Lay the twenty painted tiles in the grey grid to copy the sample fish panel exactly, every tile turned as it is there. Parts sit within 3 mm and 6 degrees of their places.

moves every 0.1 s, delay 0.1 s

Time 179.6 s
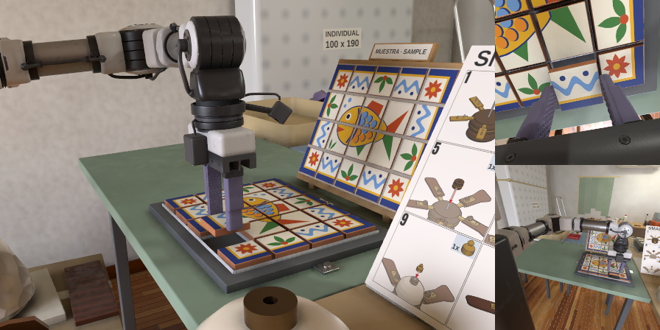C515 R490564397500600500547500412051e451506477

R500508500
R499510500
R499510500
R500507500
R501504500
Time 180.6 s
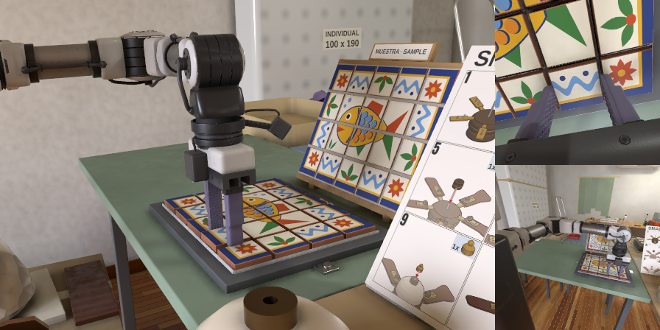C515 R490569397501600500547500412061e450509478

hold
hold
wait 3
R500494500
R499486500
R497476501e499485501
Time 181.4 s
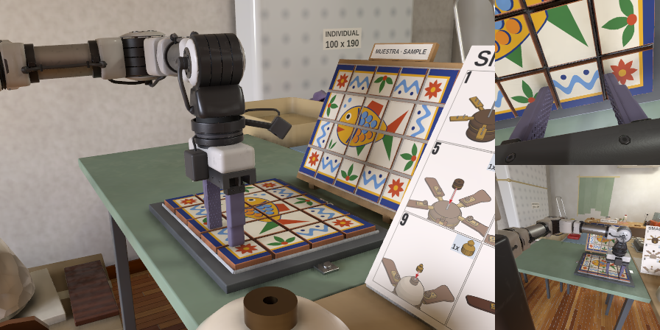C515 R490567397500600500547500412060e450508478

R494470502e497480504
R485464505
R476461509
R467462513
R461465515
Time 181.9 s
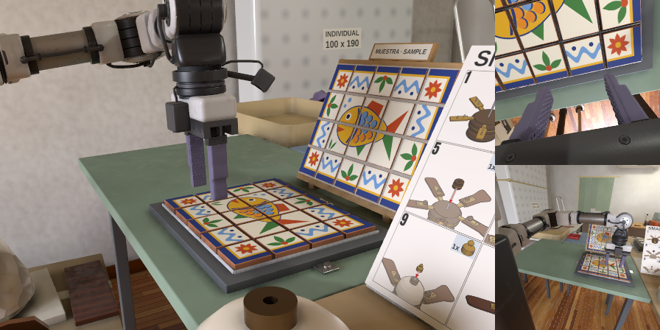C515 R482549400501600500547499412060e446498484

R458471516e484483522
R459477516
R465483514
R473488511
R482493507
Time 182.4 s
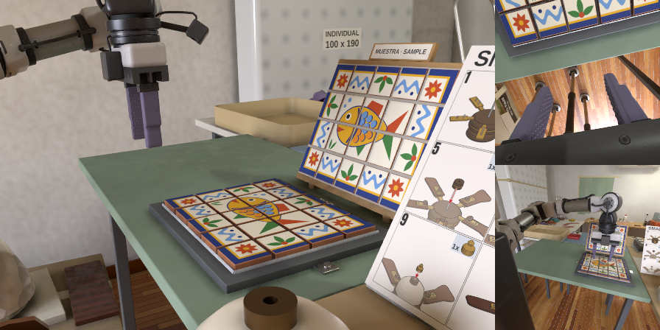C515 R461536408501600500547499412060e438492494

R489497504
hold
R499500500
hold
hold
